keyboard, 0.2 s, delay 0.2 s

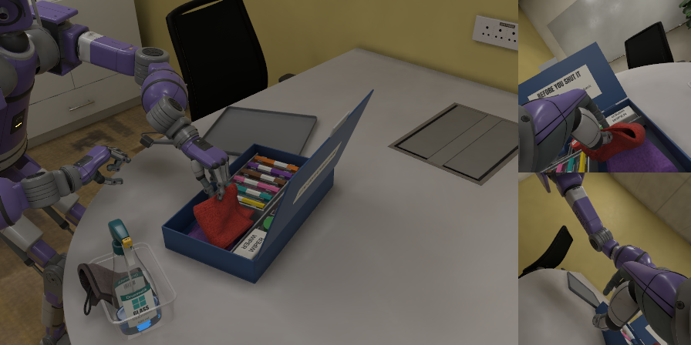R -379 729 1112, 55 69 47, 35 -71 61, 25, tips 15 19 124, 15 75 125, 7 43 75, -10 40 66. L -129 721 978, 18 95 -27, -82 30 49, 0, tips 15 -37 123, 17 -56 125, 7 -45 62, -10 -44 55. Base. Camera 847, -2 56 83, 100 4 0

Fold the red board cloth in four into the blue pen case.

L> a7 f8 w4 i1 j2 index 0 1 0
